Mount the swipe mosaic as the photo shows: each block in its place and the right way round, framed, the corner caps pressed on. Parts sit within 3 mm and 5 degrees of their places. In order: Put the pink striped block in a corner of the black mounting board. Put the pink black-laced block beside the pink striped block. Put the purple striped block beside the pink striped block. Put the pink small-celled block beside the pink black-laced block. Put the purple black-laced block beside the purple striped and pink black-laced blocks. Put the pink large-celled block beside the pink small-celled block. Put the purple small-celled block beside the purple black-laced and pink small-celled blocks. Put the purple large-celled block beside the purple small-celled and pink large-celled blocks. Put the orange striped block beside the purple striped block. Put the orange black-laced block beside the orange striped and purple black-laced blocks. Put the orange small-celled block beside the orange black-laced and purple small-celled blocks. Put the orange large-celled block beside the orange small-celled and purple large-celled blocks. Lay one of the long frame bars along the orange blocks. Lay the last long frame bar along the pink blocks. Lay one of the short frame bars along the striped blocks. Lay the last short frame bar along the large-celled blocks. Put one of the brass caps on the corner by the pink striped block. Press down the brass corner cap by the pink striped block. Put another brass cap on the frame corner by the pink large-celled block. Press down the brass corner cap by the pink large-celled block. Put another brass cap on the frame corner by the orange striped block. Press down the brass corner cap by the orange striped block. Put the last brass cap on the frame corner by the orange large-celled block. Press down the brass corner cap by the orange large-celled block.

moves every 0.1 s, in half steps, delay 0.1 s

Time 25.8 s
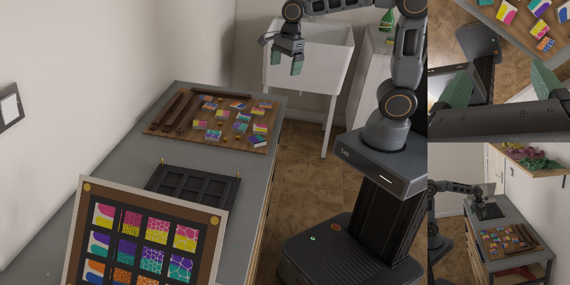C533 R565618553499600500446500584094e646552534

B500500583
B500500582
B500500578
B500500576
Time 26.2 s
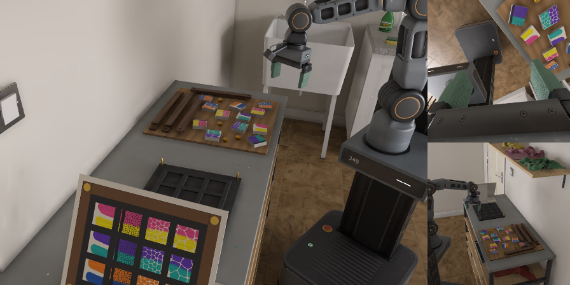C533 R564618527499600500427500568094e647552528

B500500571
B500500566
B500500560
B500500554
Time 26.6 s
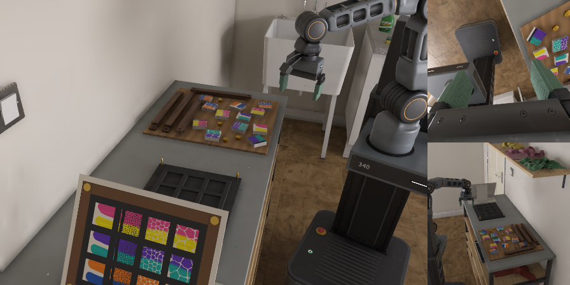C533 R569618506499600500414500551094e650552524

B500500548
B500500540
B500500532
B500500524
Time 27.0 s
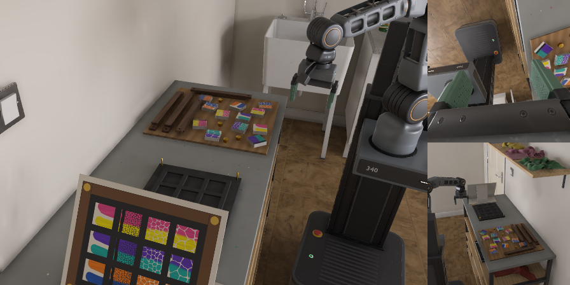C533 R575618493499600500408500539094e653552522

R500500502 B500500515
B500500506
B506500501
B517500500
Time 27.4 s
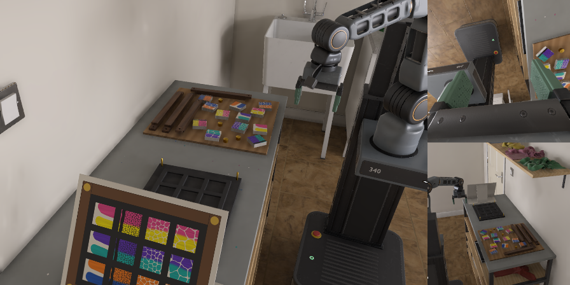C533 R576618489499600500406500535094e654552521

B531500500
B543500500
R498500498 B553500499
B559500499
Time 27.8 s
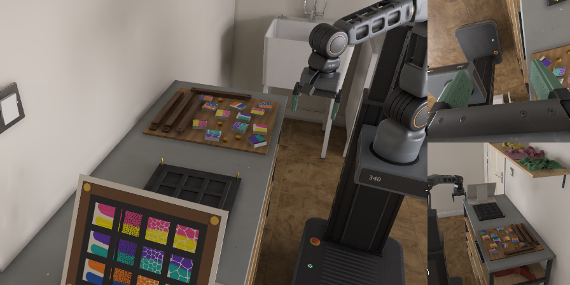C533 R571618476499600500406500535094e649552510

B561500500
B558500500
B554500500
B545500500
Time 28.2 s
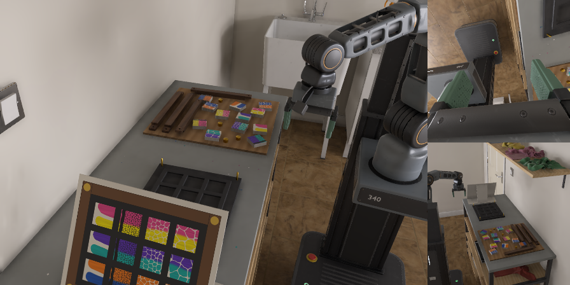C533 R562618451499600500406500535094e640552485

B534500500
B521500500
B508500499
B500500495
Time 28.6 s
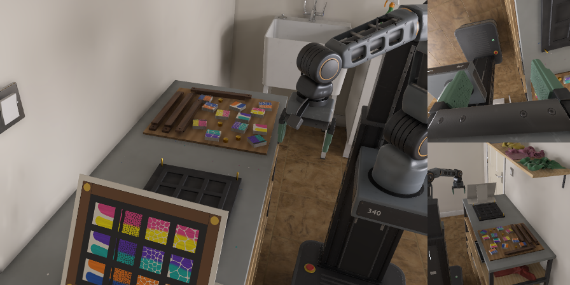C533 R557618439500600500406500535094e635552471

B499500489
B500500481
B500500473
R500500502 B500500466
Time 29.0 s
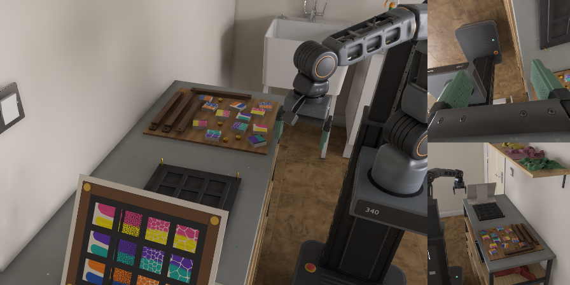C533 R556618443499600500408500539094e634552471

B500500460
B500500453
B500500448
R500500502 B500500443
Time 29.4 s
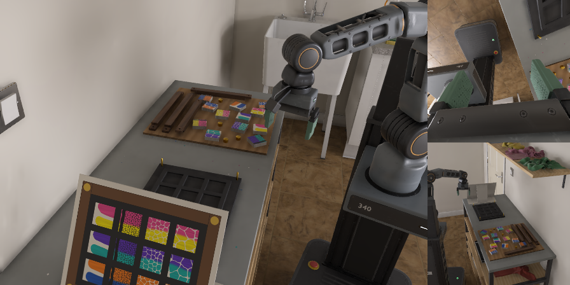C533 R551618455499600500414500550094e632552473

B500500437
B500500432
B500500428
B500500425
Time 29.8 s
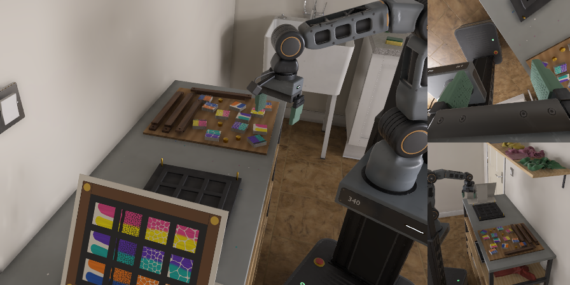C533 R546618475499600500425500566094e630552477

B500500423
B500500418
R500500502 B500500417
B500500415
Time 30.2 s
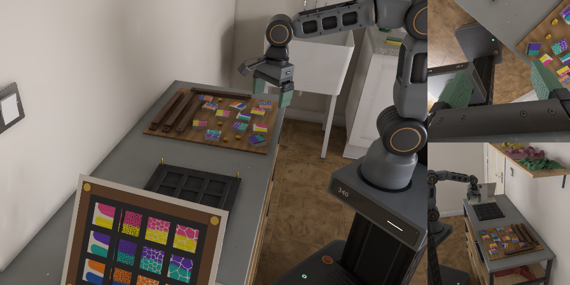C533 R546618500499600500443500582094e627552482

B500500416
B500500415
B500500415
B500500418
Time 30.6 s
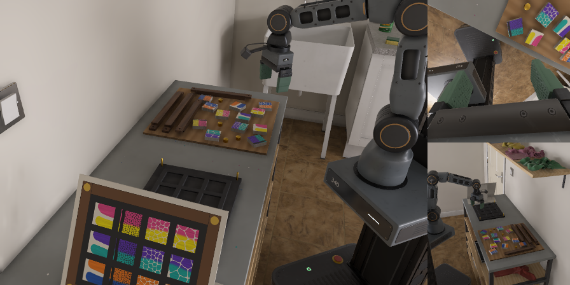C533 R552618526499600500465500594094e626552487

B500500420
B500500422
B500500425
B500500429
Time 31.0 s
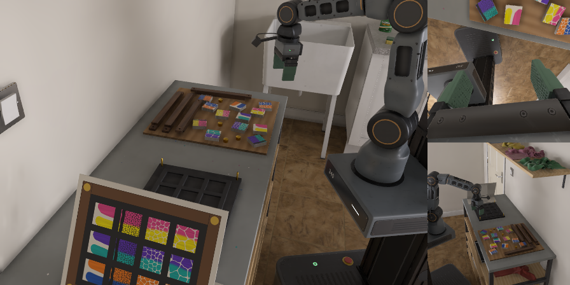C533 R564618548499600500489500599094e626552493

B500500433
B500500437
B500500444
R498500498 B500500450
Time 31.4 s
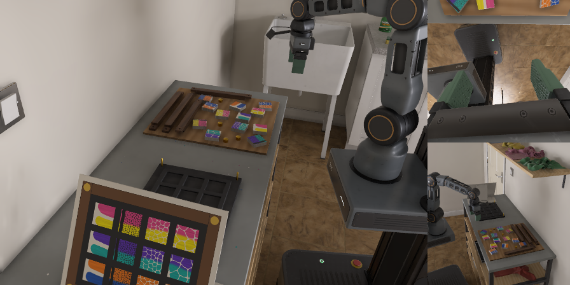C533 R577618564500600500508500600094e628552497

B500500455
B500500461
B500500469
B500500476
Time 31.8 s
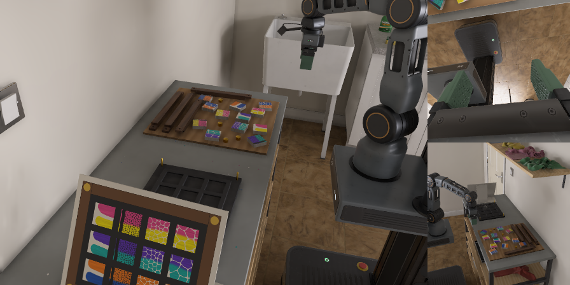C533 R587618572500600500521500598094e629552500

B500500483
R498500500 B500500490
hold
hold
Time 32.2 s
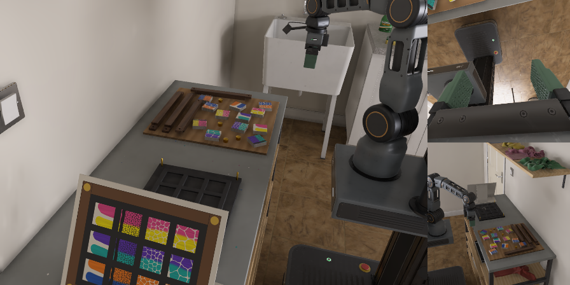C533 R591618575500600501526500597094e630552501

B500500500
B506500500
B520500501
B535500501
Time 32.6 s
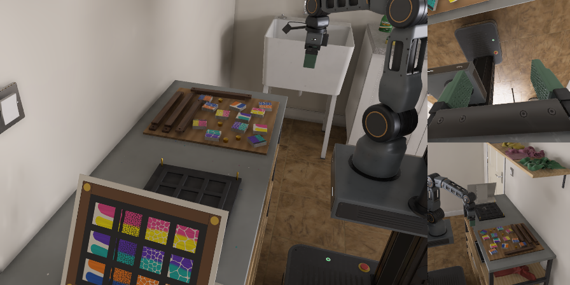C533 R590617575499600501526500597094e629552502

B544500501
B544500502
B537500502
B522500501
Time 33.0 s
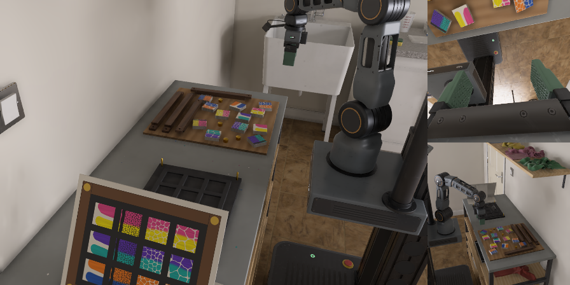C533 R571618580500600501525500597094e613552506

hold
hold
hold
hold
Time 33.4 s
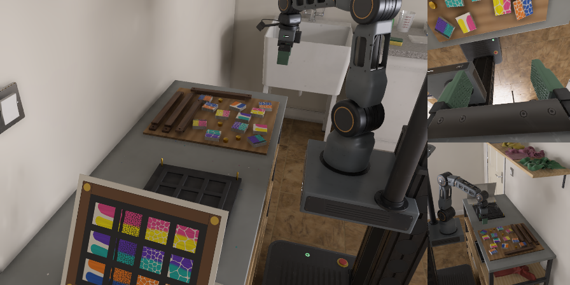C533 R568618581500600501525500597094e607552507

hold
hold
R494488483
R489474462
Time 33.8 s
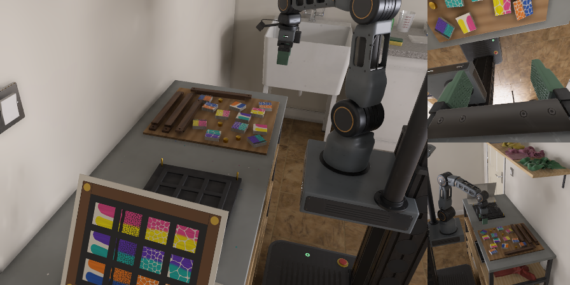C533 R568617580500600500525500597094e607552507

R482462437498502500500
R476458422496506499500
R473458410494508499500
R470458401492510499500
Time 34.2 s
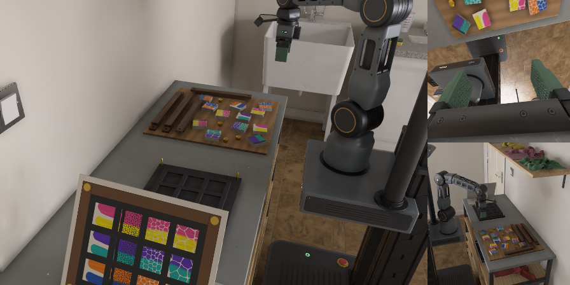C533 R564609566500600499528501596094e611551499

R469462397490512499500
R469468397490514501500
R467470393488514500500
R467472393488514500500
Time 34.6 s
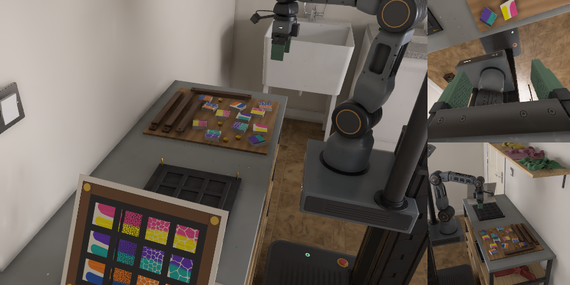C533 R557602544500600493537507593094e619552492

R467476395490514501500
R468478391490514501500
R468480391488514500500
R466480391488514500500
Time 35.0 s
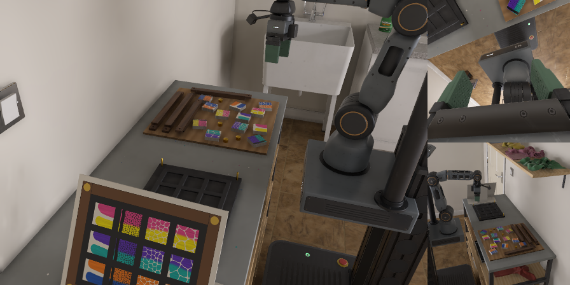C533 R550597520499599486546513588094e626553491

R466482393490512501500
R466484391490512503500
R466488391488514502500
R466488391488514502500
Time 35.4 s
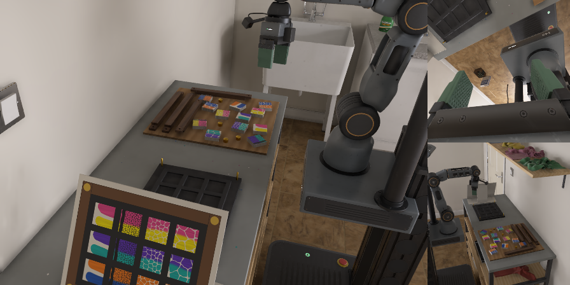C533 R543593497496598479554520582094e629553496

R464490390490514503500
R464490388490514503500
R464492390490514503500
R464492390490514503500
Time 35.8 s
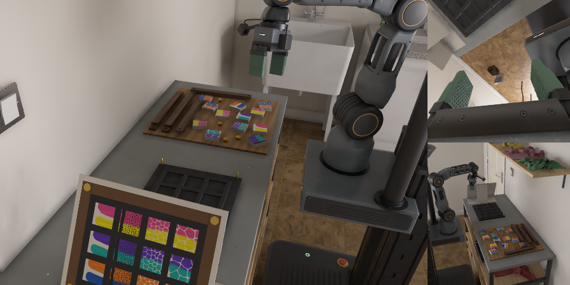C533 R536591473492596473562526574094e624552500

R464494390489514505500
R464496390489512505500
R464496388489512505500
R464498388489514505500
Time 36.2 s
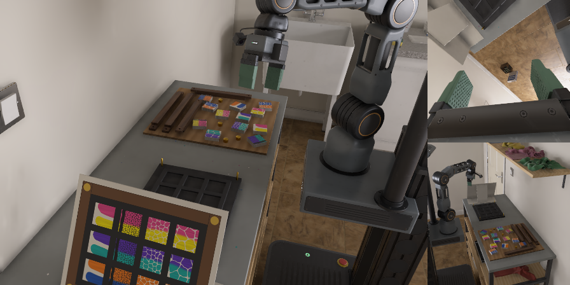C533 R529589450487594467568532566094e614551499

R466500391489514505500
R464500392489514505500
R462500390489514505500
R464502390489514505500
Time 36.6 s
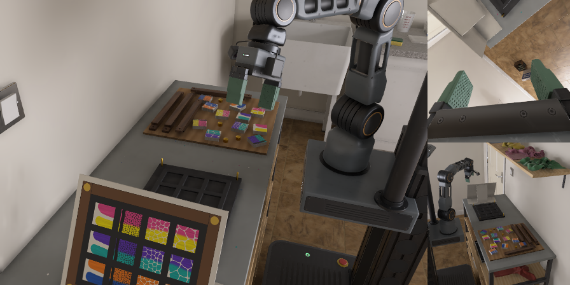C533 R522589426481591463573539556094e603552493

R464504390489512505500
R464506390491512505500
R464510390491512505500
R466512393491512505500
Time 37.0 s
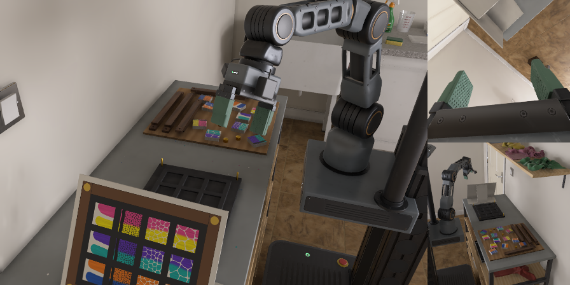C533 R514590403475588459577544546094e591556481

R466512401493508505500
R468516407496506503500
R475516428
R482514449
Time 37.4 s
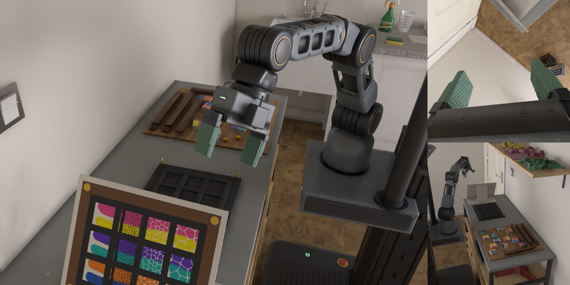C533 R508593382471586457578547540094e581566466

R489508472
hold
R500500500
hold
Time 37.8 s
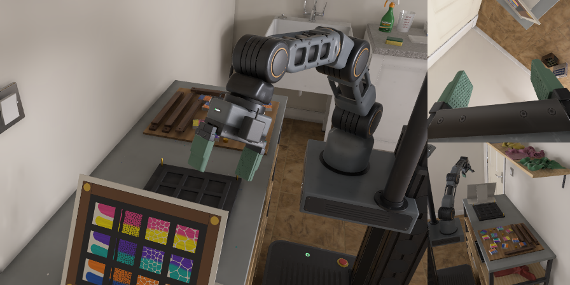C533 R507594377470585457578548540094e577572459

B501500500
B507500500
B516500500
B519500500
